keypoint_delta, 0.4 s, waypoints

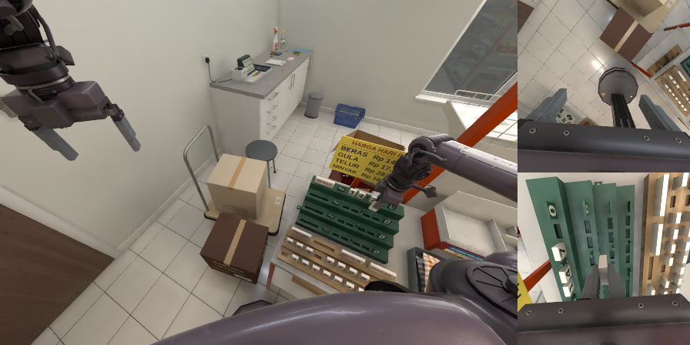R 463 585 358, 0 100 0, -45 0 -89, 11. L -322 232 275, 0 100 0, 97 0 24, 110. Base. Head -14 48. Camera 828, 0 74 67, 100 0 0

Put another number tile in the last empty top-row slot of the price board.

R572493546497500490507500510 L500500500500500500500500500 B500500500
